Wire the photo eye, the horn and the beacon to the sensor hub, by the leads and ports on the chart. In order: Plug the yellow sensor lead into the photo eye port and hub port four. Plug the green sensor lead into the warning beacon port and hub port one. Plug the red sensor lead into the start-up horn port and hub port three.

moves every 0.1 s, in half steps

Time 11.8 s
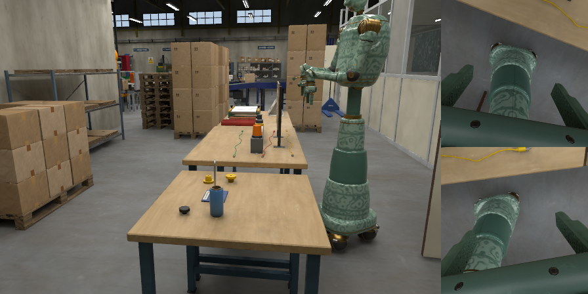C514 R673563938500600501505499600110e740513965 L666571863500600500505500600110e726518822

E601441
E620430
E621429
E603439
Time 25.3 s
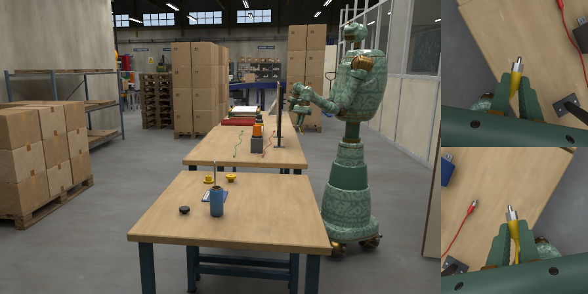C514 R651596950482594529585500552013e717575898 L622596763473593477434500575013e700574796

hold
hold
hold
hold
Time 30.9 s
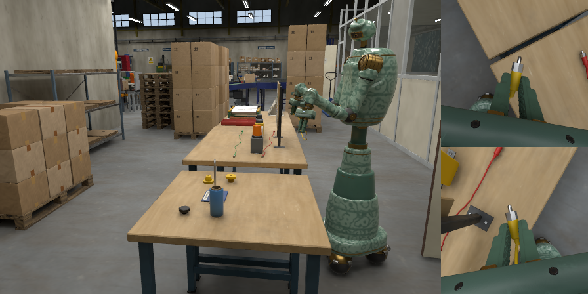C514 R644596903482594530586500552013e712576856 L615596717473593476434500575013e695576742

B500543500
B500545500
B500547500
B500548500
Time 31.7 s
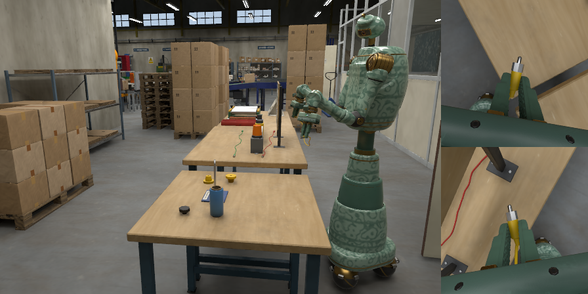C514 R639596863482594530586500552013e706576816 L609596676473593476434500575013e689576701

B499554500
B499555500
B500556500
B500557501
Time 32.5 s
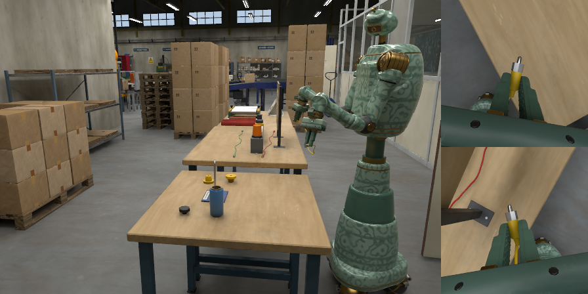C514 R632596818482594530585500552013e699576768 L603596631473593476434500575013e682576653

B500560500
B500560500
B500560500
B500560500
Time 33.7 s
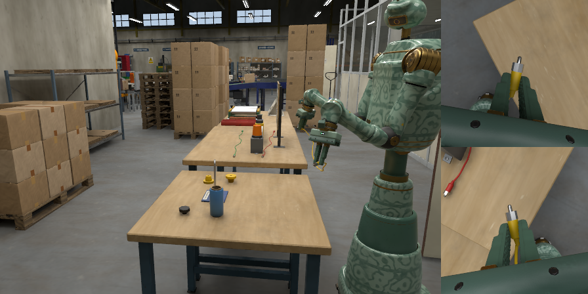C514 R621596741482594530585500552013e688576691 L592596555473593476434500575013e671576577

B500558500
B500557500
B499557500
B499556500
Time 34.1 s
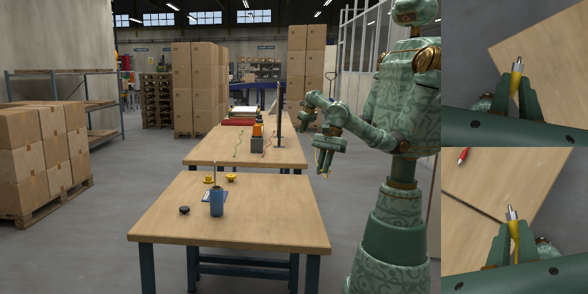C514 R617596714482594530585500552013e684576667 L588596527473593476434500575013e667576552

B500555500
B500554500
B499553500
B499551500
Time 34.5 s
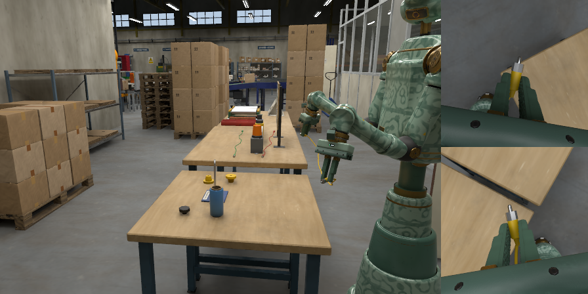C514 R613596691482594530585500552013e681576644 L584596504473593476434500575013e664576529

B500550500
B500549500
B500548500
B499547500
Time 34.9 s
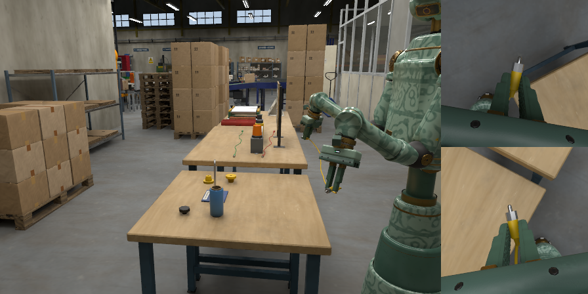C514 R611596672482594530585500552013e678576623 L582596486473593476434500575013e661576509

B499545500
B500543500
B500541500
B500540500
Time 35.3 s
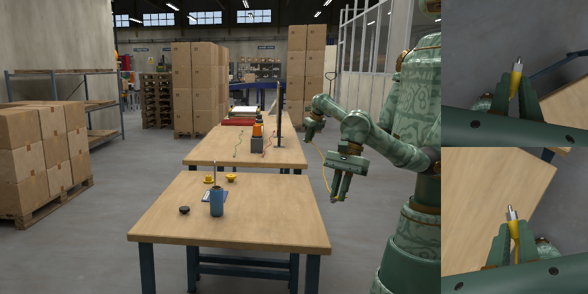C514 R608596653482594530585500552013e676576604 L579596467473593476434500575013e658576490

B500539500
B500537500
B499535500
B499533500
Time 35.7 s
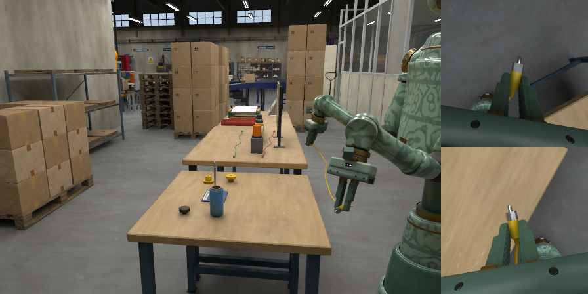C514 R606596637482594530585500552013e673576589 L577596451473593476434500575013e656576474

B500531500
B500528500
B500526500
B500525500
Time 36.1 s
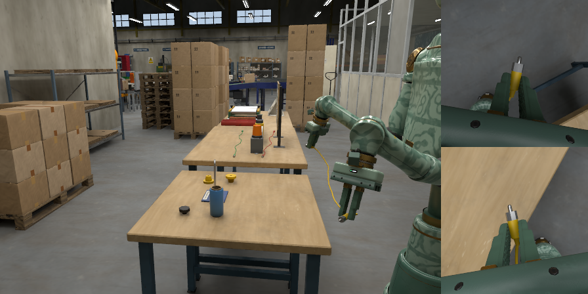C514 R604596623482594530585500552013e672576576 L575596437473593476434500575013e654576462

B500523500
B500521500
B500518501
B500516500
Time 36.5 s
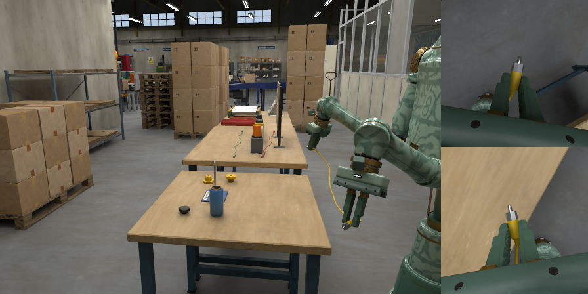C514 R602596614482594530585500552013e670576567 L574596427473593476434500575013e653576453

B500514500
B500512500
B500510500
B500507500
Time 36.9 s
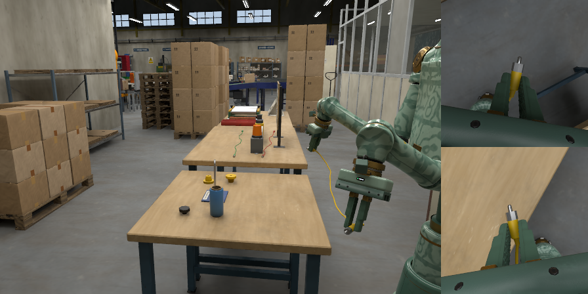C514 R601596609482594530585500552013e669576562 L573596422473593476434500575013e652576448

B500505500
hold
B500502499
B500504495
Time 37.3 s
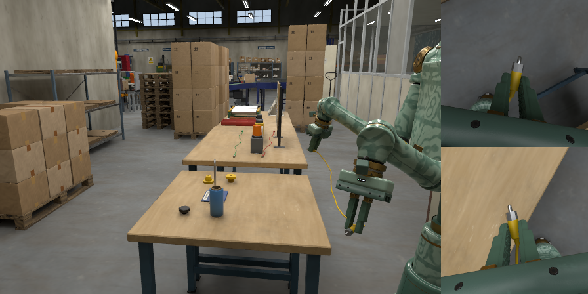C514 R601596608482594530585500552013e669576561 L572596421473593476434500575013e652576446

B500508489
B500512483
B500516477
B500521471
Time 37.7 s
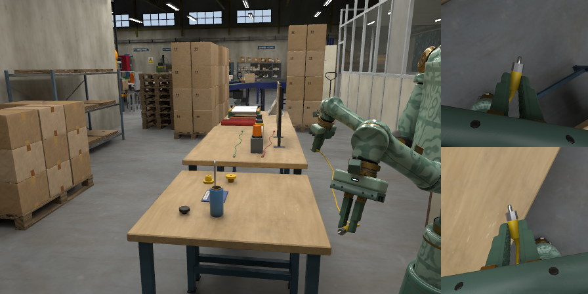C514 R605596607483594530587500549013e671576557 L569596422472593477437500578013e649576444

B501525465
B501529459
B501533454
B501536449
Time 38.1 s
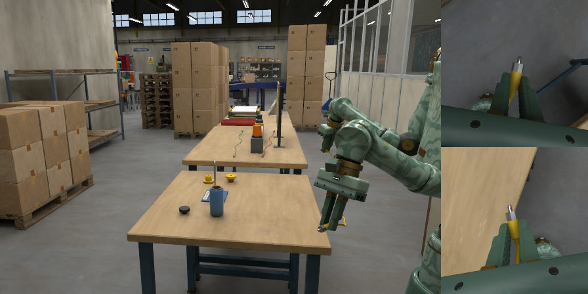C514 R615596605486594532592500539013e676576547 L559596425470593480446500584013e640576437

B502539445
B503543440
B503546436
B503548432
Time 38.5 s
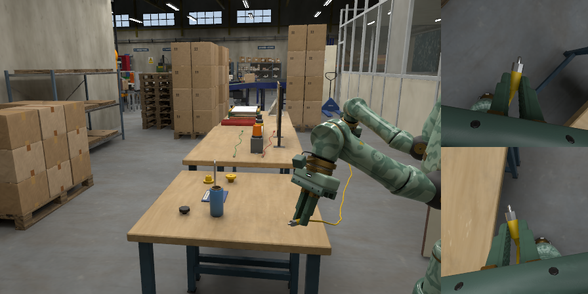C514 R632596599493594534598500520013e680576532 L542596433467593487463500593013e626576430

B503550429
B503553426
B504554424
B504556422
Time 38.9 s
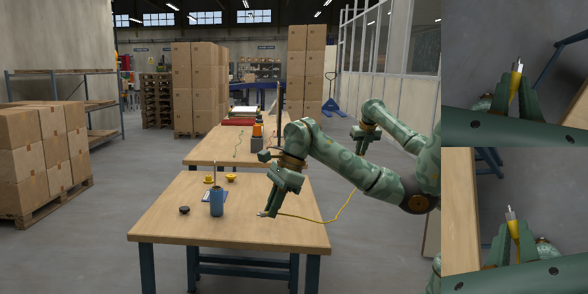C514 R650596588500594535600500499013e682576512 L526596445464593494484500599013e607576424

B504557421
B504557420
B505557419
B504558418
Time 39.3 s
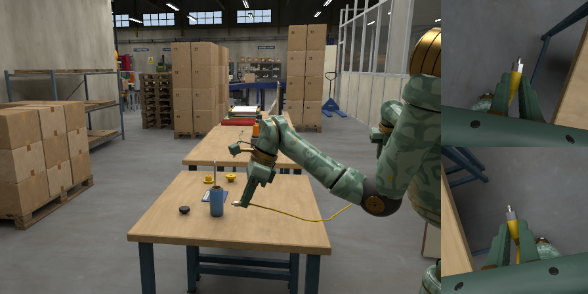C514 R665596572508594534597500475013e679576490 L511596462464593503508500600013e585576423

B504558419
B504557420
B504556421
B504555423
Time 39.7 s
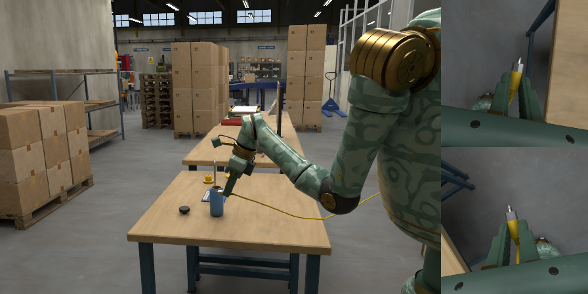C514 R677596552516594531588500453013e671576470 L501596483466593511532500595013e563576427

B504553425
B503551428
B503549431
B503547435
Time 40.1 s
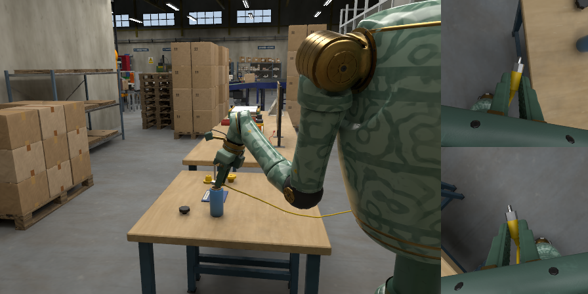C514 R683596533523594526576500435013e659576454 L496596503469593518551500586013e545576435

B503544439
B502541443
B502537447
B501534452
